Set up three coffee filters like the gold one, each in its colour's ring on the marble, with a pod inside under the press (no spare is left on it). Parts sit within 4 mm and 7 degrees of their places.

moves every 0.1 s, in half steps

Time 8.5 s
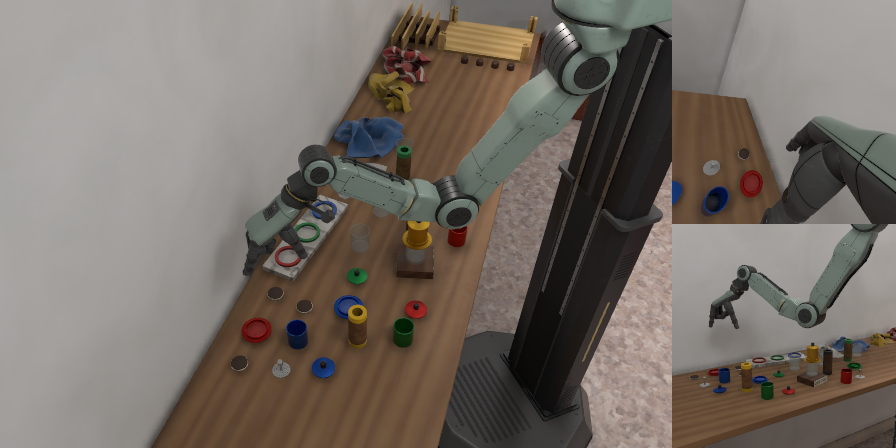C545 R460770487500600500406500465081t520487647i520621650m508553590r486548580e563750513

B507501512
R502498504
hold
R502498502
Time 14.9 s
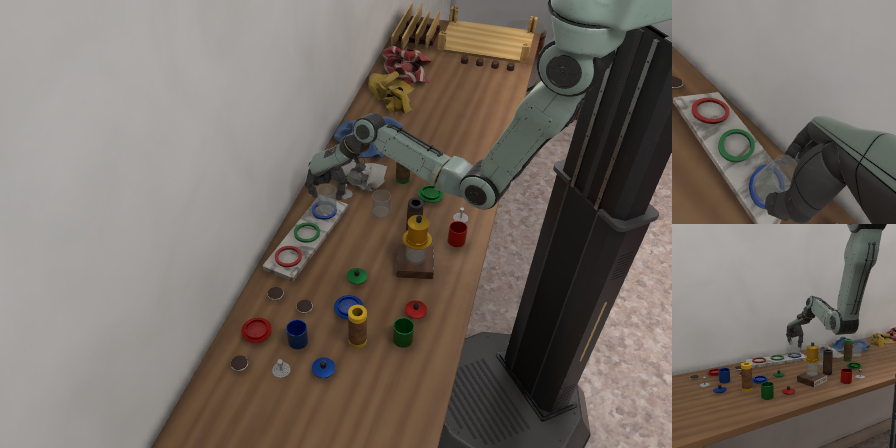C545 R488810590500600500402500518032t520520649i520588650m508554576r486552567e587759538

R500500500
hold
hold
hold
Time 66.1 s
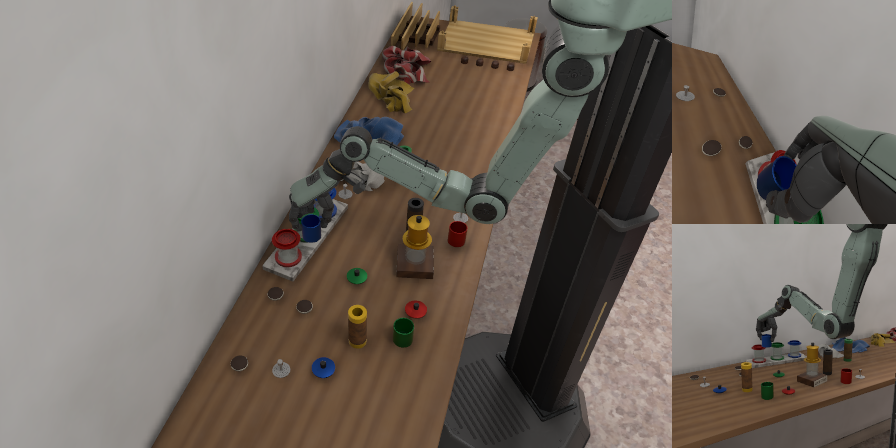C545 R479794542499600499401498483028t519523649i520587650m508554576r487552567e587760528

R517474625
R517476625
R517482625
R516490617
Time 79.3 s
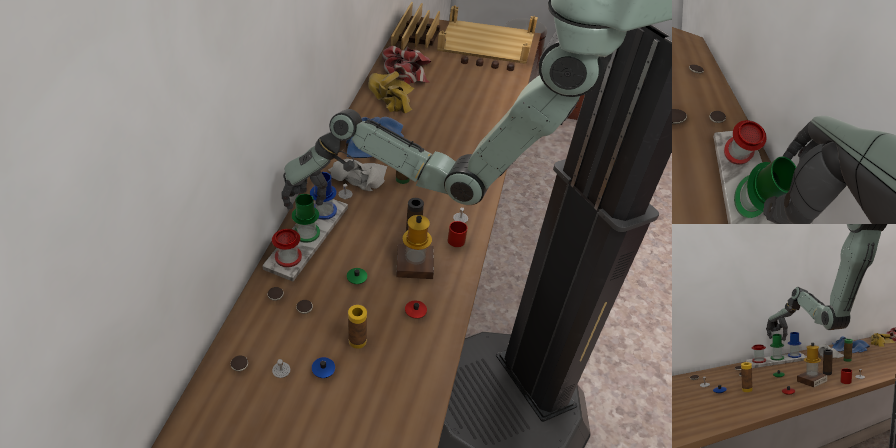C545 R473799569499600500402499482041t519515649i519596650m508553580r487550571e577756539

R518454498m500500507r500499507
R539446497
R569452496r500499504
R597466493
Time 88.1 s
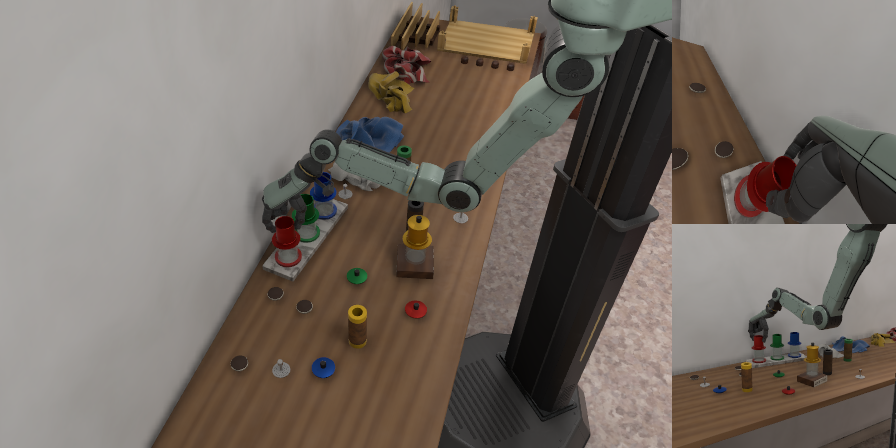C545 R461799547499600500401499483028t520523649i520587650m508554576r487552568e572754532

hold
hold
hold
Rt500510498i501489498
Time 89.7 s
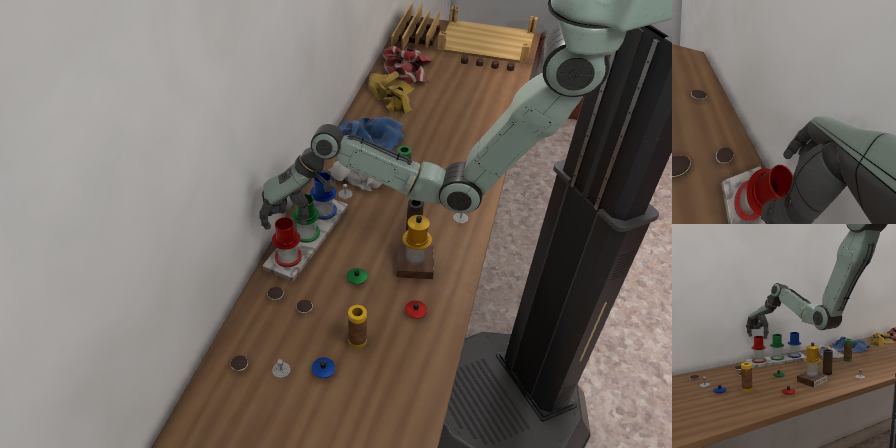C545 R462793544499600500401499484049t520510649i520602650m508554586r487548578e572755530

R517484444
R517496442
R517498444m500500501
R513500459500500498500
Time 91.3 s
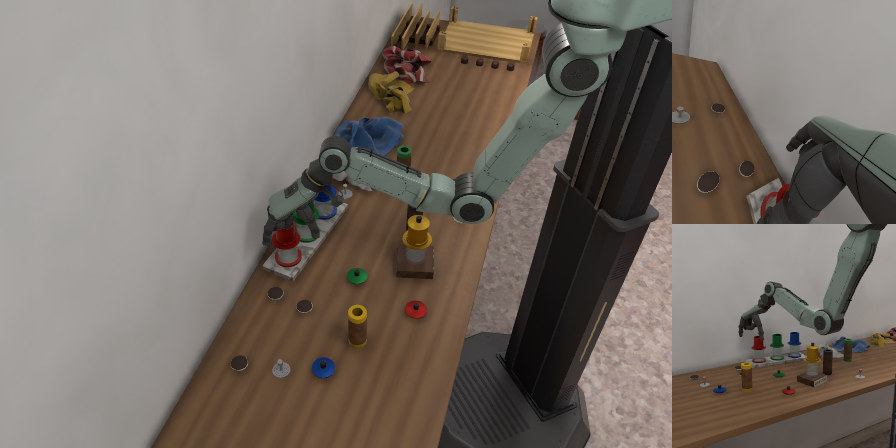C545 R467790527500600500401500483077t519491648i520622649m508553590r487549579e577757524

Rt500496499
hold
hold
hold
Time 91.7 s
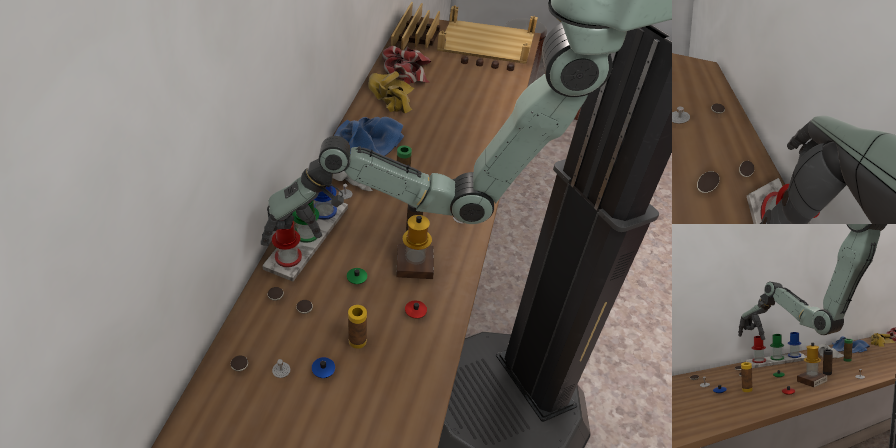C545 R467790527500600500401500483082t519487647i520625648m508553590r487549579e577757524

hold
R503510490500502500500t500508501i500493501
R506522481500504500500t500511501i500489501
R509530473500506500500t500513501i500488501
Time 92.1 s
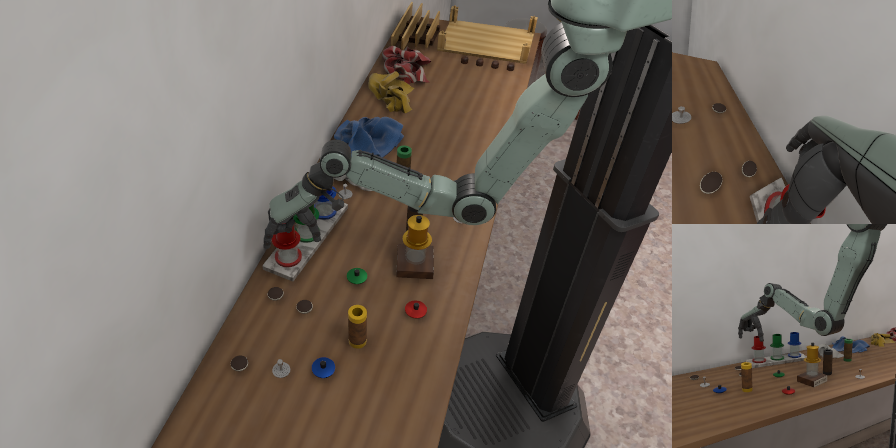C545 R467792525500600500401500485072t520494648i520617650m508553590r487549579e578758523

R510534471500508500500t500511500i500490500
R510538467500508502500t500511500i500490500
R510538469500506502500t500509499i500490497
R510538469500506500500t500510494i500489492
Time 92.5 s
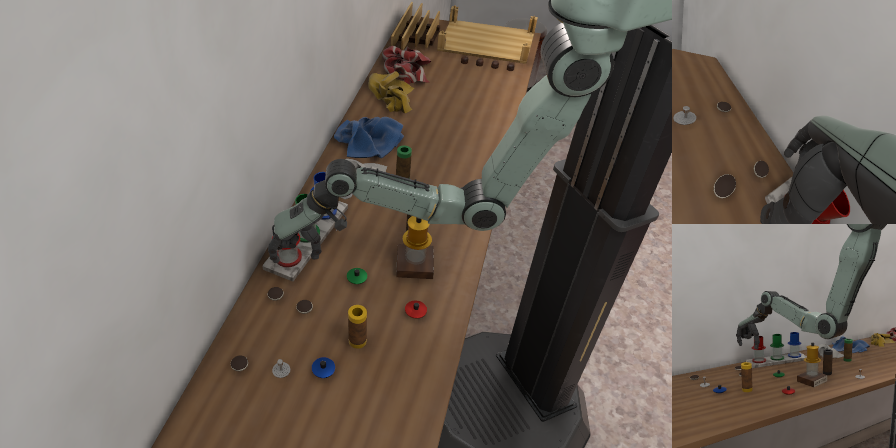C545 R469800518499600500400499490051t520508648i520603649m508553590r487549579e583760521

R512538469500508500500t501511486i501490487
R510538469500508502500t502510484i501496492
R510540471500506500500t501504490i501497492
R509542473500506500500t500503494i501498494
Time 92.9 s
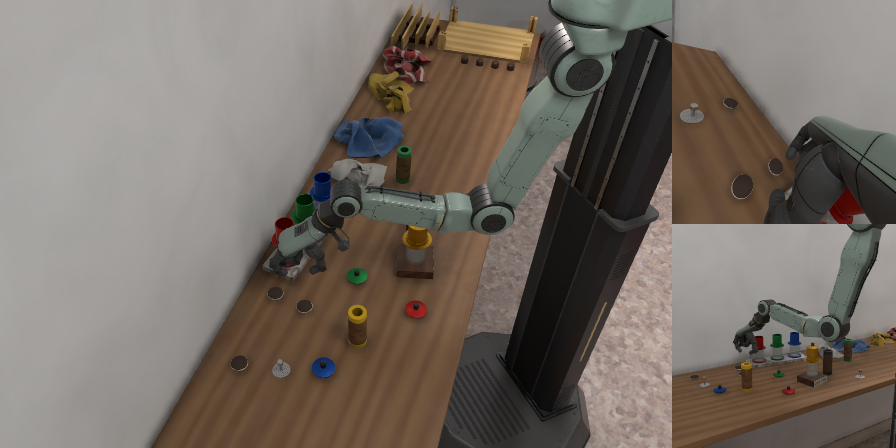C545 R472809512500600500400500496033t521521632i521593637m508553590r487549579e587761518

R507542475500506502500t500501498i501498495
R507544479500506502500
R506546483500504500500
R505548489
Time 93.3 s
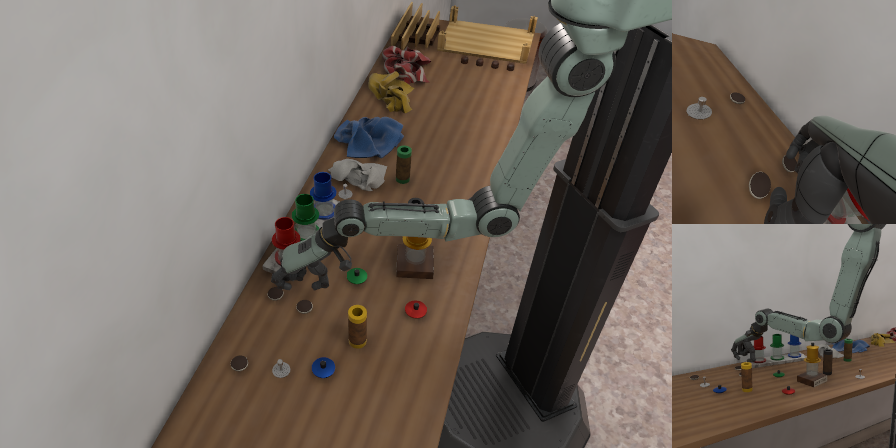C545 R473818507499600500400499500031t521522631i522591632m508553590r487549579e589762517

R503546492500502500500
R500536496
R500522498500500502500
R500510500
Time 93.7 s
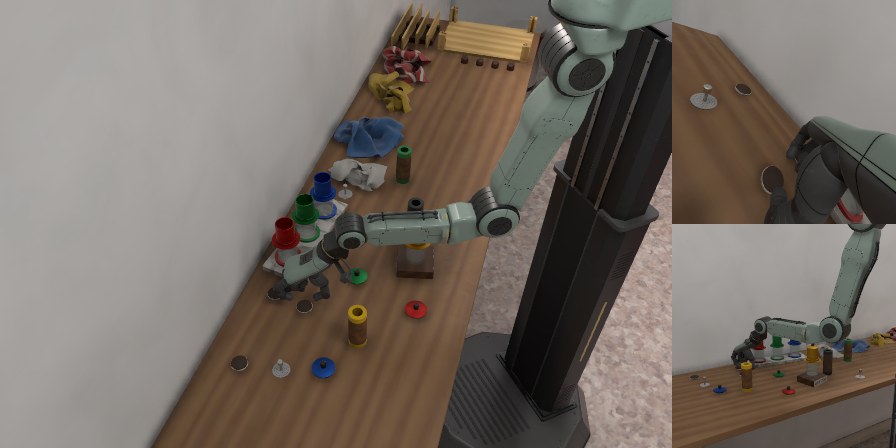C545 R473826506499600500400499501031t521522631i522591632m508553590r487549579e589762517

R500504500
hold
hold
hold
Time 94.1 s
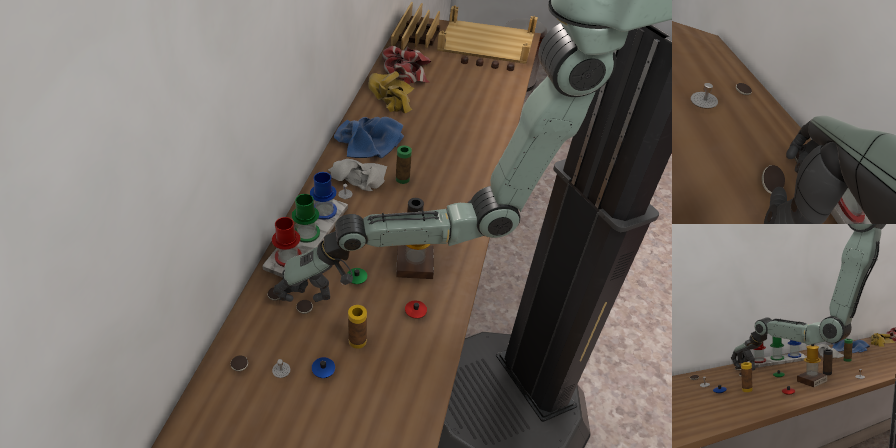C545 R473827506499600500400499501031t521522631i522591632m508553590r487549579e590762517

R502514500i500499500
R502528500t500503500i500496499m500500499
R500532500t500501498i500498499m500499500
R498528500t500501500i500498500m500499500
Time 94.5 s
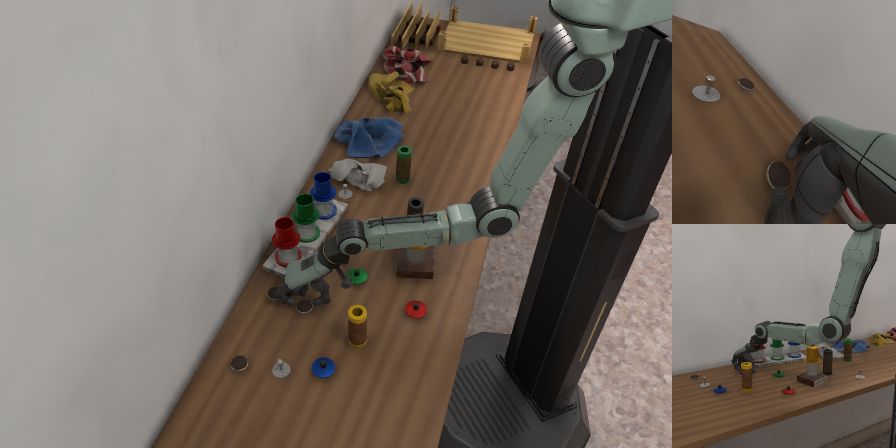C545 R473832506499600500400499501028t521524630i522588631m508552589r487549579e589762517

R500522500t501500499i500500499m500500501
R502514500
R502506500
Ri500501500
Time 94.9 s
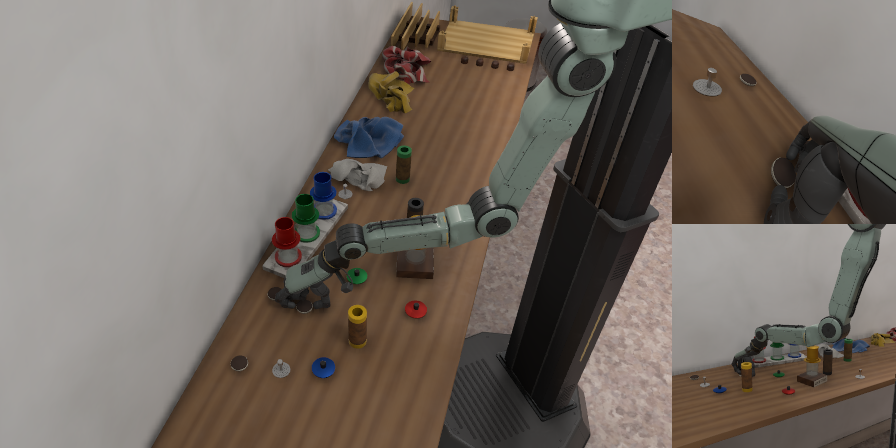C545 R473835506499600500400499501027t522524629i522588630m508552590r487549579e588761517

hold
hold
Rt500504500i500497501
Rt500505500i500496501
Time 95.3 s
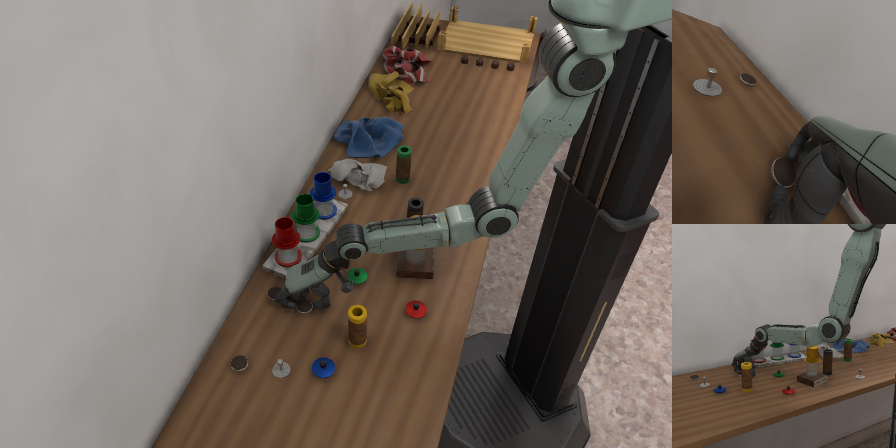C545 R473835506499600500400499501027t522525629i522588630m508552590r487549579e589761517

Rt500505500i500495501
Rt500503500i500495500
Rt500498500i500499500m500500499
Rt500500499i500498499m500500497r500500499
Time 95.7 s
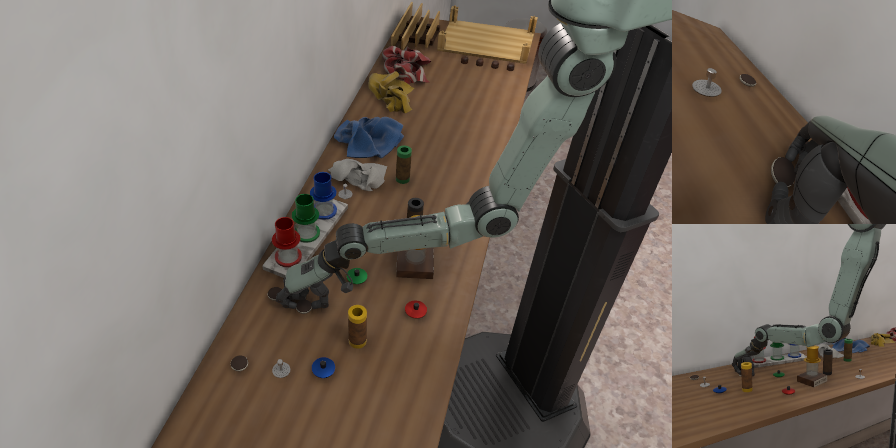C545 R473835506498600500400498501021t522528629i522585631m508552590r487549579e589761517

Rt500502499i500497499m500499496r500500496
Rt501504499m500500496
R500494500i501496499m500500496r500500496
R500480500m500500496r500500497
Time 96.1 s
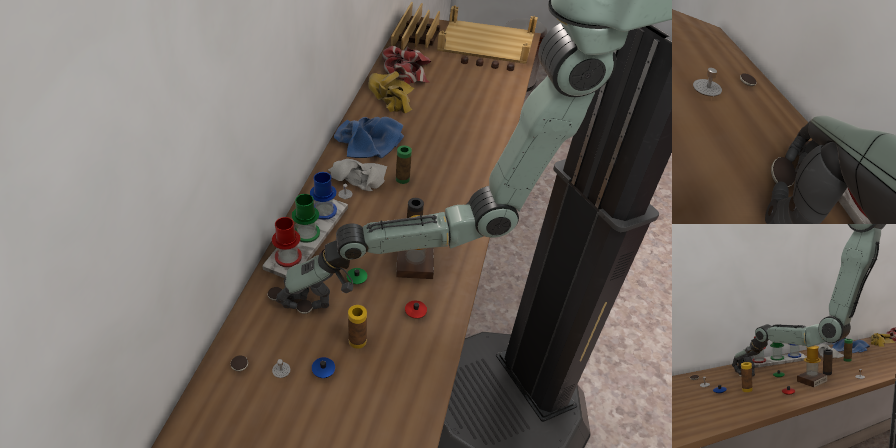C545 R474835506499600500400499501021t522528628i523584630m508552585r487549575e589761517

R500460500m500500496r500500497
R500440504t500504499m500500496r500501497
R498420514m500500497r500501497
R498404530m500501497
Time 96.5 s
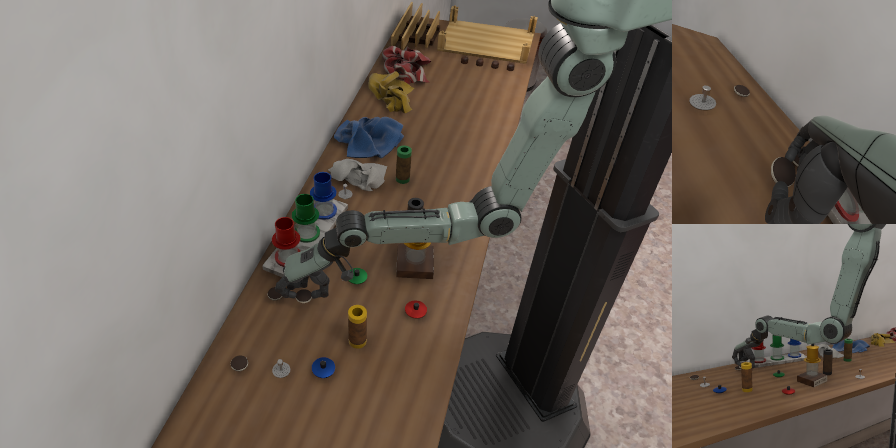C545 R473822507498600500400498501020t522529629i523584630m508552580r487550571e590762517

R499400546t500503499r500501498
R498406564
R499416578
R499428591
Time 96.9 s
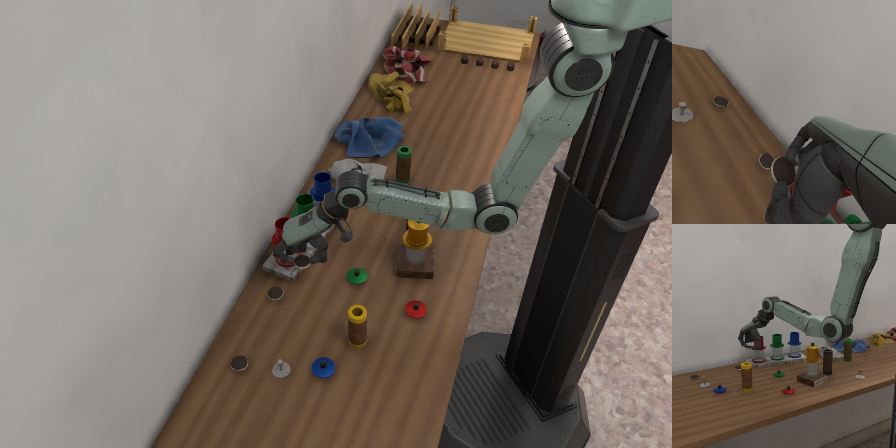C545 R474802520498600500400498501021t522529629i523584630m508553578r487551569e589762520

R498442598
R500452605
R499460609
R501468611
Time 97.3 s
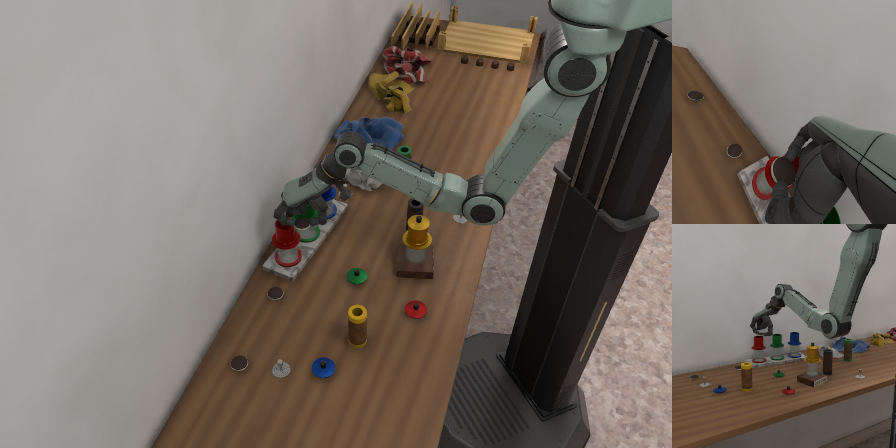C545 R473791543498600500400498500021t522529629i523584630m508553578r487551569e584760527

R501476611
R499484609
R499502591
R501524563
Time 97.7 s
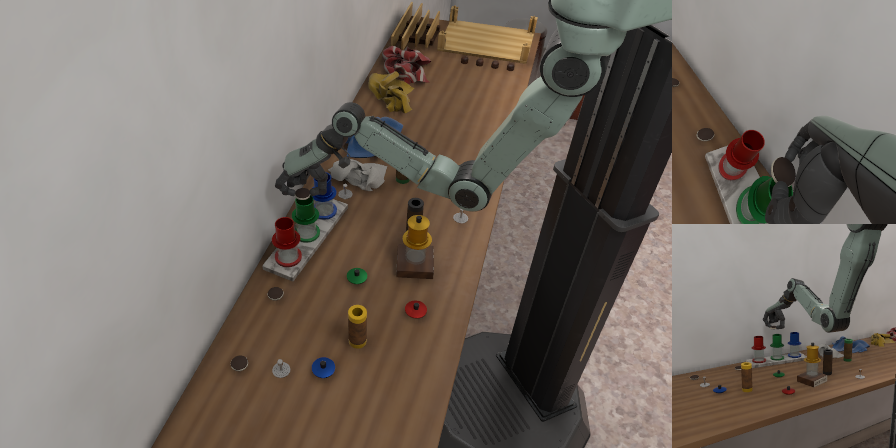C545 R473788566499600500400499500021t522529629i523584630m508553578r487551569e578757536

R500532534
R501526512
R500516500
R500510498
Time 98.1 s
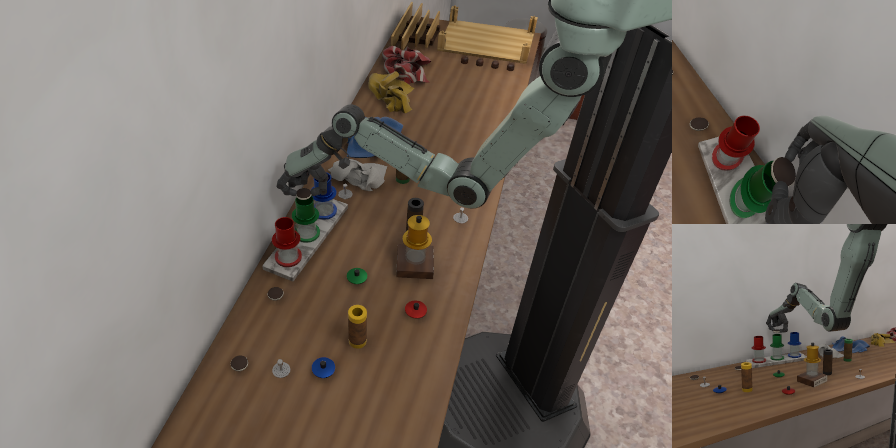C545 R474794570499600500400499500021t522529629i523584630m508553578r487551569e579757537

hold
hold
hold
hold
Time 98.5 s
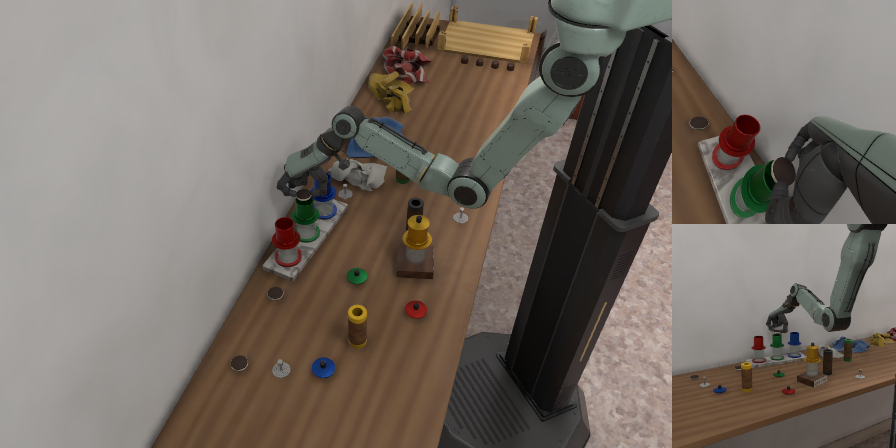C545 R473794570499600500400499501021t522529629i523584630m508553578r487551569e579757537

hold
hold
R502508500
R502514500
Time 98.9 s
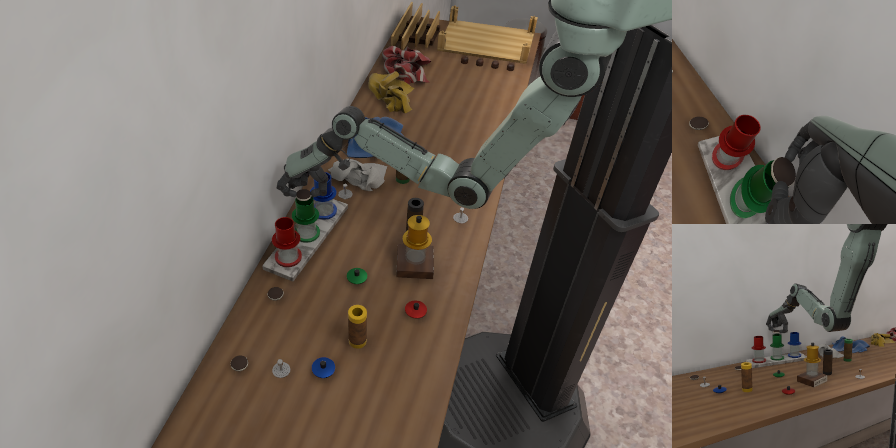C545 R474795570499600500400499501021t522529629i523584630m508553578r487551569e579757537

R500514500
R500508500
hold
hold
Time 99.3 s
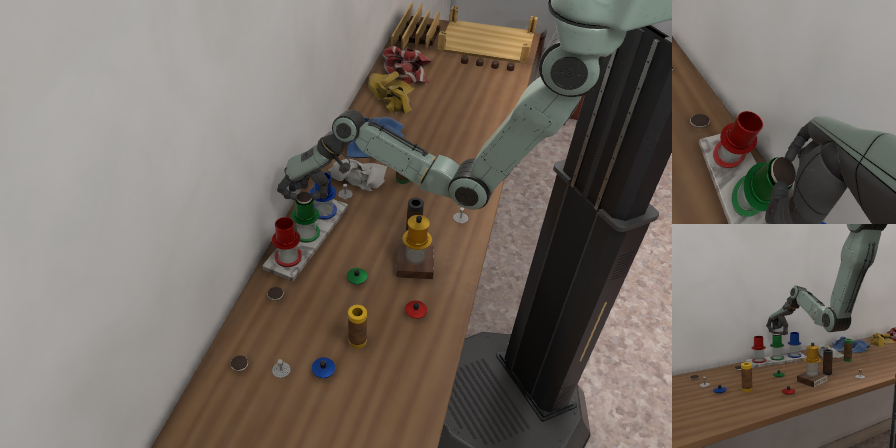C545 R474797570499600500400499501021t522529629i523584630m508553578r487551569e579757536

R500500500
hold
Ri500497500
Rt500501500i500499500
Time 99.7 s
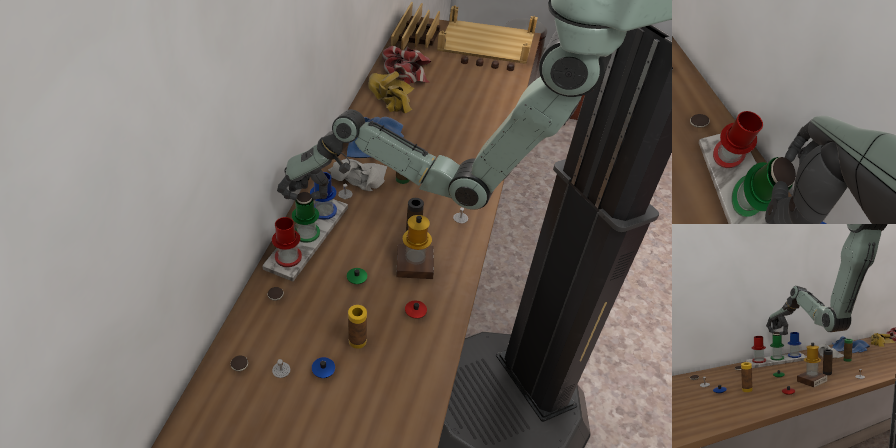C545 R474797570499600500400499501021t522529628i523584630m508553578r487551569e579757536

Rt500499500i500500499
Ri500500499
Rt500499500i500501500
R500500500500498500500t500499500i500501500
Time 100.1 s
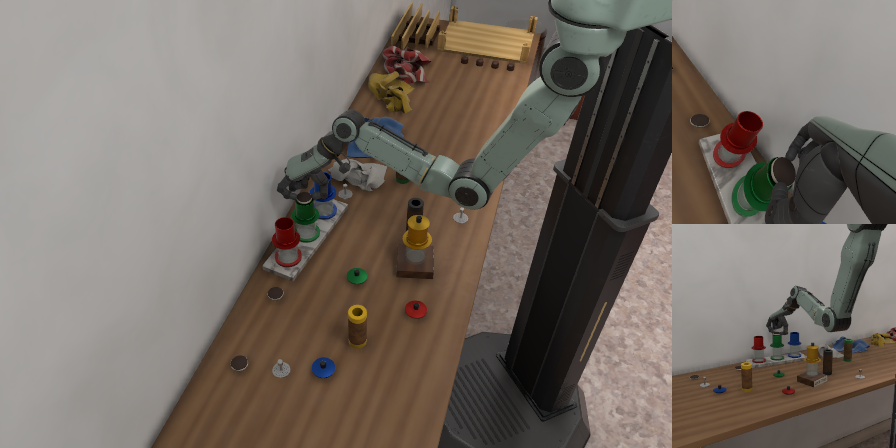C545 R474797570499600500400499501023t522527629i523585630m508553578r487551569e579757536

R500498500t500496500i500503500
R500486498t499494502i499506502m500499503r500499503
R497472494500502500500i499505502m500499507r500499506
R489468473m500500507r500498507
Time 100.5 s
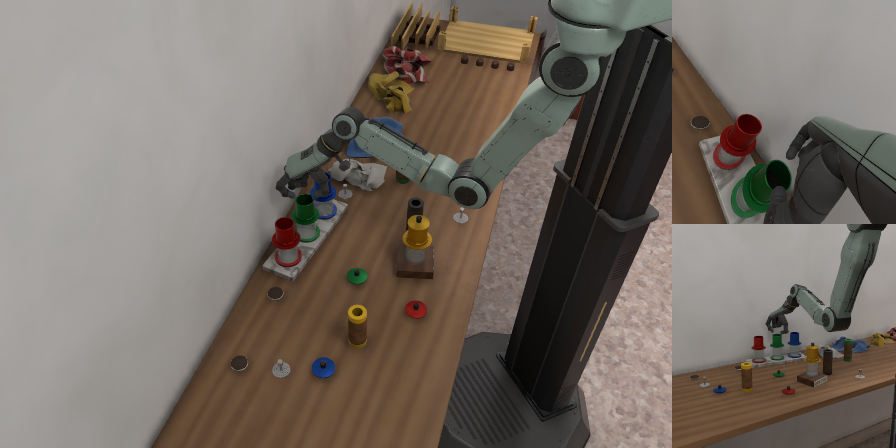C545 R473794570499600500400499500030t522522630i522590632m508552581r487550572e579757537

R480470445m500500507r500499506
R469482418m500500505r500499504
R462494399r500500503
R459506390
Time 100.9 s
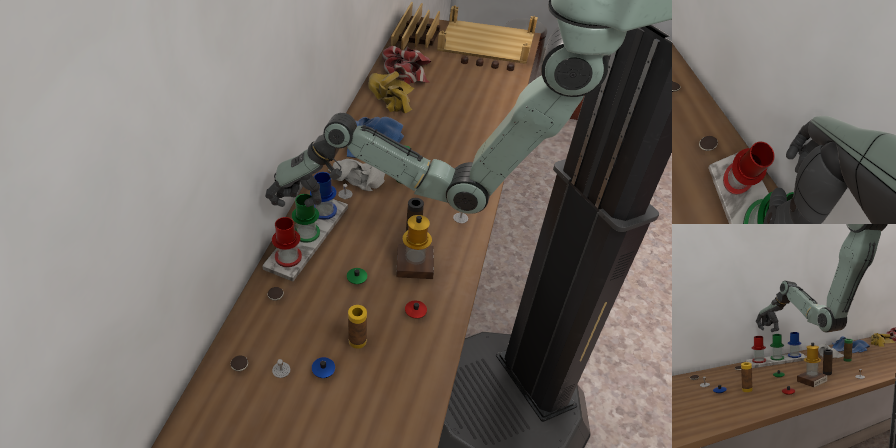C545 R467790553499600500400499501031t521521631i522591632m508552589r487548579e576757531

R459514390m500500501
R460528395
R463544401
R468566414
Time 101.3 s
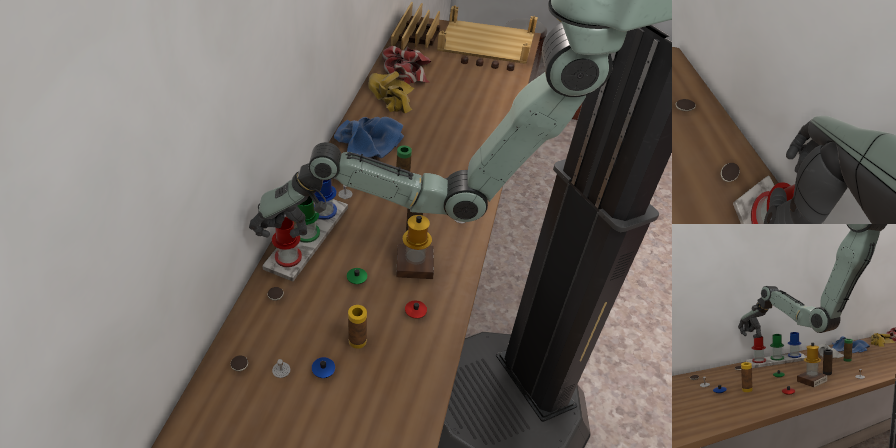C545 R458796530499600501400499501031t521521631i522591632m508552590r487548579e573756524

R474582428
R482596450
R488600468
R496588485
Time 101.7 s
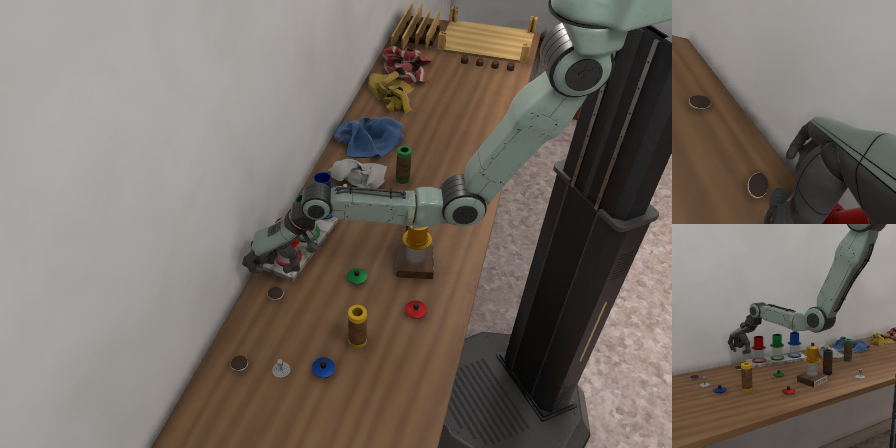C545 R454816518500600501400500500031t521521631i522591632m508552590r487548579e570755520

R498568496
R500544502
R502524502
R502512502
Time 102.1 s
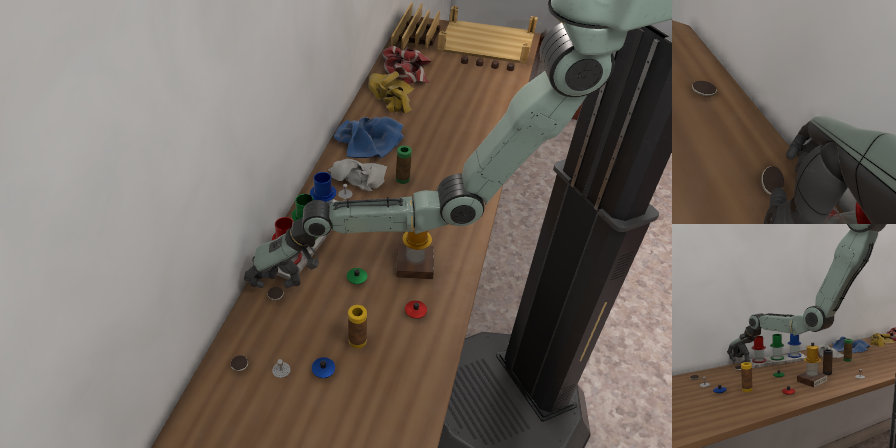C545 R454826517499600500400499500031t521521631i522591632m508552590r487548579e569754520

hold
hold
hold
R500500500
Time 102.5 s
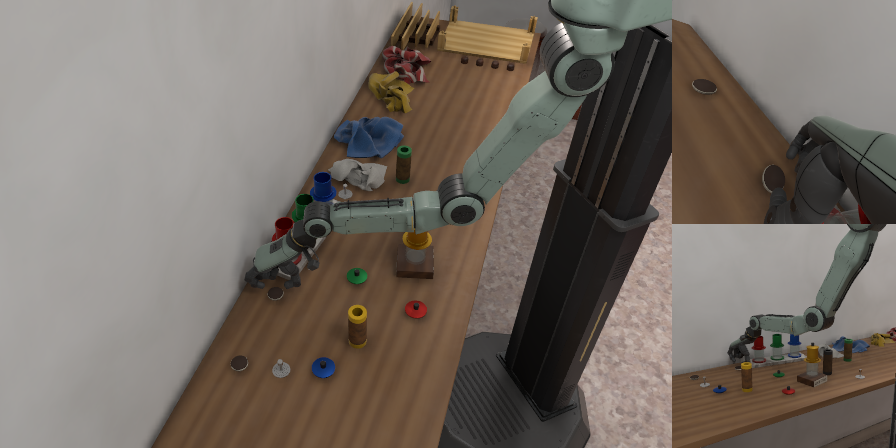C545 R454827517499600500400499500031t521521631i522591632m508552590r487548579e569754520

hold
hold
R500514500t500502498i500498498
R500528500t500502500i500498500m500500499
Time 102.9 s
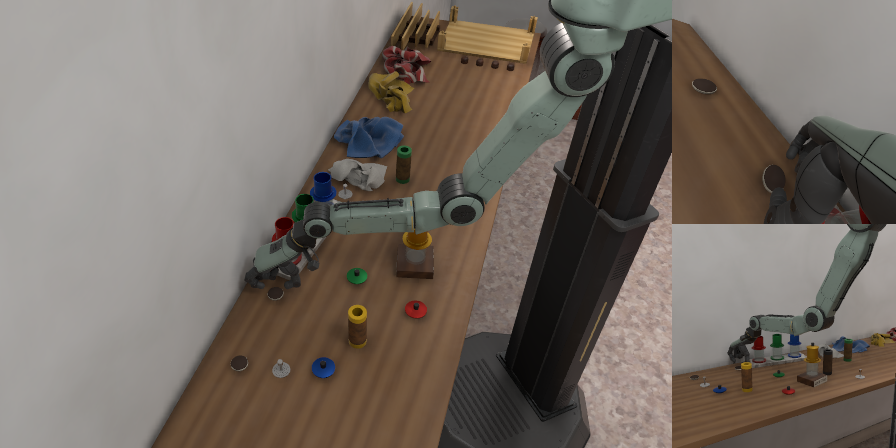C545 R454828517499600500400499500031t521522630i522590631m508552590r487548579e569754520

R500532500t500504499i500496499m500500496r500500497
R500528500t500500501i500501500m499500500r500500501
R500522500t500501500i500499499m499500500r500500499
R500514500t501499499i500501500m500500502r500500502
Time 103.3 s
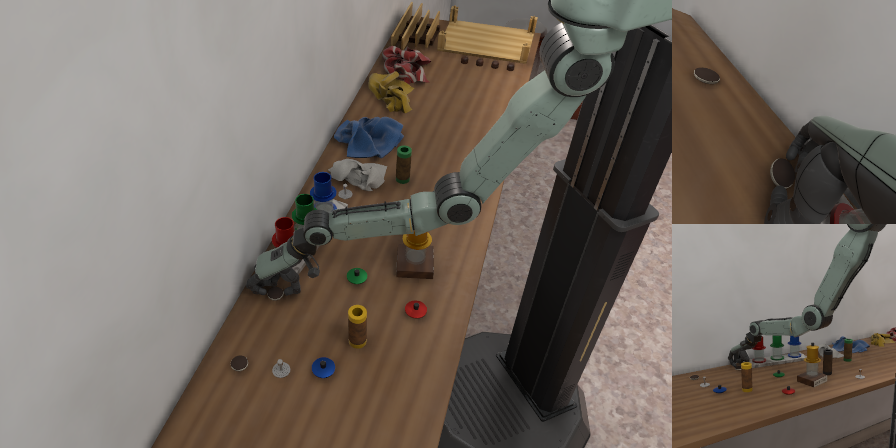C545 R454834517499600500400499500028t521524630i522589631m507552588r487548579e567753520

R500506500
Rr500500501
hold
Ri500501500
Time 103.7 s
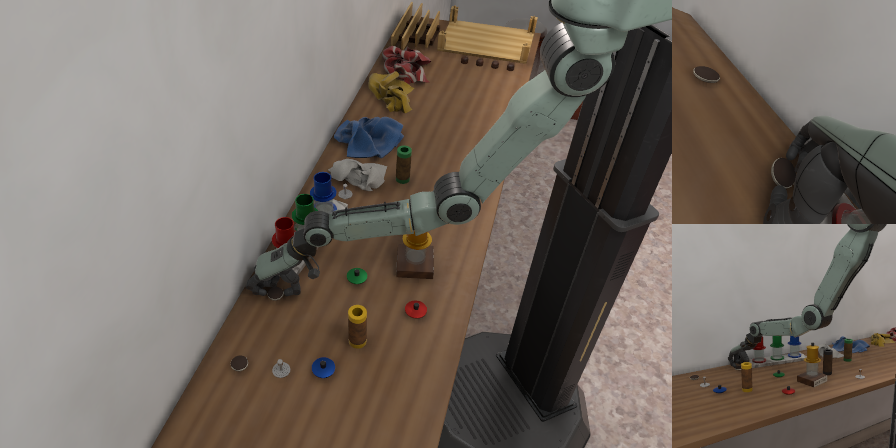C545 R453835517499600500400499501028t522523629i522588630m508552589r487548580e567753520

Rt500502500i500498500
Rt500505500i501495500
Rt500505500
Rt500505500i501495501
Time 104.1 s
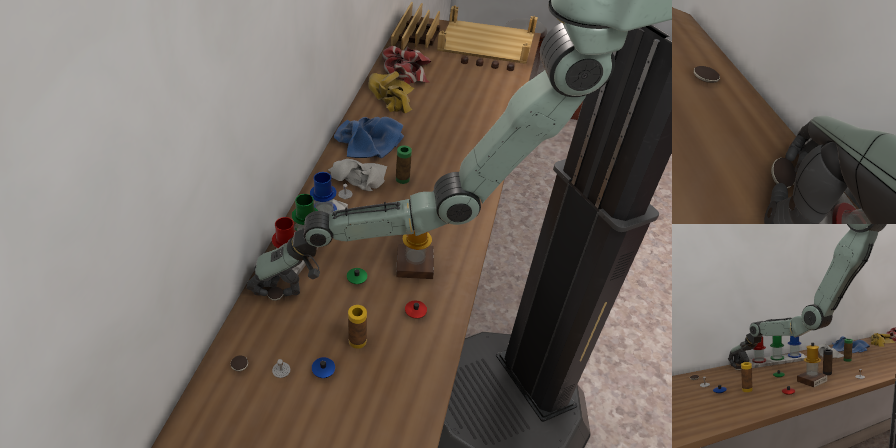C545 R454835517499600500400499501022t522527629i523585630m508552589r487548580e567753520

Rt500499500i499500500
Rt500501499i500498499m500500499r500500499
R502500500t500502499i500497499m500500496r500500496
R502488500
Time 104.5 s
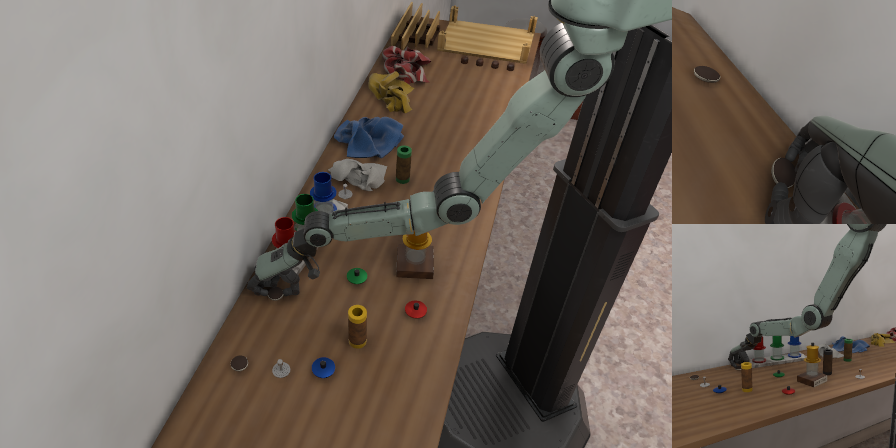C545 R454835517499600500400499500021t522527628i523584630m508552588r487548578e567753520

R500470500t500503499i500496499m500500496r500500496
R500448502t500503499m500500496r500500497
R502430504m500500496r500500497
R503412510m500500496r500500497
